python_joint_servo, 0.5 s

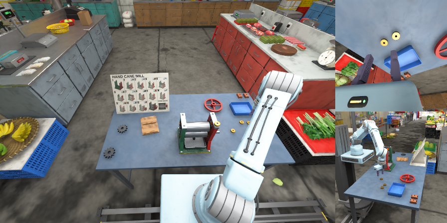R joints 32 55 -11 76 -5 59 -36, 552 -378 133, -1 0 -100, 41 91 0, 42. Torso joints 595. Base. Head 0 49. Camera 17 184 779, 65 0 -76, 0 -100 0
arm.servo_j([0.552, 0.964, -0.184, 1.330, -0.084, 1.024, -0.637])
arm.gripper.move(0.042)
torso.move(0.595)
base.move(0.000, 0.000, 0.000)
head.move(-0.002, 0.860)

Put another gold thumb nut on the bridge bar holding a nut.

arm.servo_j([0.629, 1.128, -0.088, 1.166, -0.171, 0.998, -0.927])
